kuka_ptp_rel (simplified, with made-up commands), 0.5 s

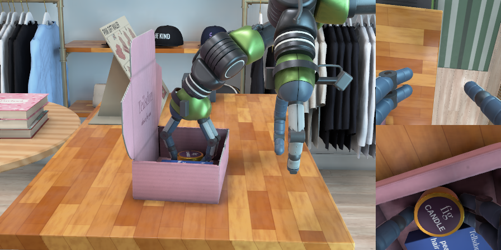R joints -36 -3 75 -40 -53 -107, 419 -44 24, 0 0 -100, -95 30 0, 52, tips 0 -35 145, 12 34 147, -12 34 146. L joints 1 -32 120 -40 -87 -89, 252 295 147, 0 0 -100, 0 100 0, 64, tips 0 41 145, 12 -40 147, -12 -40 146. Torso joints 815. Base. Camera 370 1125 422, 4 -96 -27, -100 -5 0

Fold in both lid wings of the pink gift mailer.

R: PTP_REL {A1 0.02, A2 -2.36, A3 9.48, A4 2.97, A5 -5.56, A6 -5.35}
R: GRIP(67.5)
R: SET_thumb({thumb_x 0.0, thumb_y -7.5, thumb_z 0.1})
R: SET_index({index_x 0.0, index_y 6.5, index_z 0.0})
R: SET_middle({middle_x 0.0, middle_y 8.2, middle_z 0.1})
L: GRIP(63.9)
